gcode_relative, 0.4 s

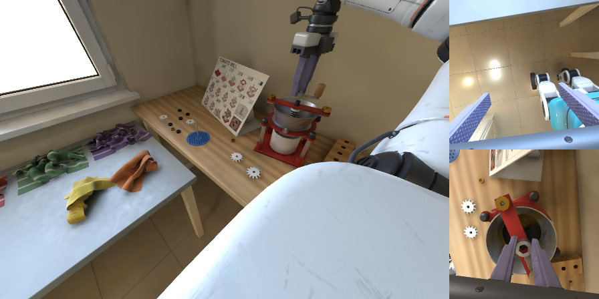R 312 -622 256, 0 0 -100, -31 -95 0, 26. L 257 271 308, 0 0 -100, 0 -100 0, 128. Base. Head -46 43. Camera 128 -59 469, 51 -52 -68, -72 -70 0

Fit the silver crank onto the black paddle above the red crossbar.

T1 G91 G1 X-6.4 Y6.0 Z-11.4 A0.0 B0.0 C0.0 S0.4
